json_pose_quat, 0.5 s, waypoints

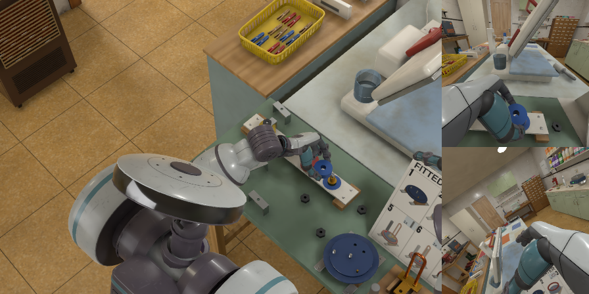R 619 -284 1386, 43 77 -47, 87 -50 -2, 119, tips 21 -14 152, 30 130 154, 6 130 155. L 666 67 915, 12 -53 -84, -97 -24 2, 30, tips 21 -22 153, 22 -89 155, 9 -56 78. Camera -258 -520 2547, 39 44 -81, 68 -73 -6
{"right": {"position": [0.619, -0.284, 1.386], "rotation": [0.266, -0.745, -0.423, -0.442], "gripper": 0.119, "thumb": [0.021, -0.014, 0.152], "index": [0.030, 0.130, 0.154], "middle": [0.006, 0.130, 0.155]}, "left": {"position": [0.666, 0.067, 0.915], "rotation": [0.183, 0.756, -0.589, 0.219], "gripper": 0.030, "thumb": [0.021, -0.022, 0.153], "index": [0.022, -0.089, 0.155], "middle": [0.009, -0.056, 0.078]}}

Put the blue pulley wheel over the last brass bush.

{"right": {"position": [0.618, -0.284, 1.386], "rotation": [0.266, -0.744, -0.423, -0.443]}, "left": {"position": [0.688, 0.043, 0.911], "rotation": [0.188, 0.748, -0.599, 0.217], "gripper": 0.015, "thumb": [0.024, -0.041, 0.150], "index": [0.024, -0.073, 0.151]}}
